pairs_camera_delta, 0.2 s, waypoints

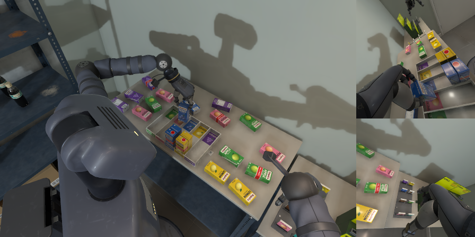R 357 233 676, 1 64 77, 87 -38 31, 72, tips 15 -12 123, 16 105 124, 6 44 74, -10 40 66, -21 39 60. L 27 -60 1004, 1 64 77, -88 -35 31, 27, tips 16 -17 124, 15 -74 125, 6 -45 64, -10 -41 58, -22 -41 52. Camera 877, -1 -64 -77

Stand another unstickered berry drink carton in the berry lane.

R: position x=+0 y=+0 z=+0 grip=-1 thumb thumb_x=+0 thumb_y=+0 thumb_z=+0 index index_x=+0 index_y=+0 index_z=+0 middle middle_x=+0 middle_y=+0 middle_z=+1 ring ring_x=-1 ring_y=+0 ring_z=+0 little little_x=+1 little_y=-1 little_z=+0 | L: position x=-2 y=+46 z=-35 rotation rx=+0.0 ry=+7.5 rz=+9.5 grip=-15 thumb thumb_x=-1 thumb_y=-8 thumb_z=-1 index index_x=+1 index_y=+7 index_z=-1 middle middle_x=+0 middle_y=+0 middle_z=+0 ring ring_x=+0 ring_y=-1 ring_z=+0 little little_x=+1 little_y=+1 little_z=+1
